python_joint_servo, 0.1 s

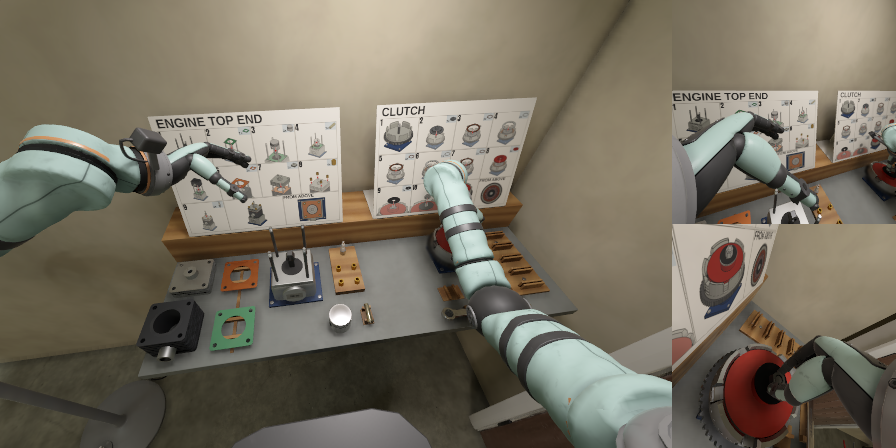R joints 43 20 7 70 40 -153 153, 524 -420 935, 0 0 -100, -25 -97 0, 6, tips 13 27 104, 13 54 105, 5 37 53. L joints 58 65 -36 124 80 -61 108, 479 88 1195, 6 -78 -62, -100 -4 -4, 81, tips 13 10 103, 18 -89 104, 3 -89 105. Torso joints 315. Base. Camera 106 -12 1446, 69 -11 -71, -14 -99 1
right.servo_j([0.749, 0.341, 0.120, 1.221, 0.697, -2.670, 2.667])
right.gripper.move(0.006)
right.move_thumb(0.013, 0.027, 0.104)
right.move_index(0.013, 0.054, 0.105)
right.move_middle(0.005, 0.037, 0.053)
left.servo_j([1.006, 1.132, -0.620, 2.158, 1.399, -1.065, 1.889])
left.gripper.move(0.081)
left.move_thumb(0.013, 0.010, 0.103)
left.move_index(0.018, -0.089, 0.104)
left.move_middle(0.003, -0.089, 0.105)
torso.move(0.315)
base.move(0.000, 0.000, 0.000)

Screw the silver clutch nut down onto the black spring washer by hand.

right.servo_j([0.741, 0.336, 0.122, 1.232, 0.660, -2.632, 2.593])
right.gripper.move(0.000)
right.move_thumb(0.013, 0.029, 0.103)
right.move_index(0.013, 0.051, 0.104)
right.move_middle(0.005, 0.037, 0.054)
left.servo_j([1.004, 1.131, -0.620, 2.156, 1.399, -1.063, 1.886])
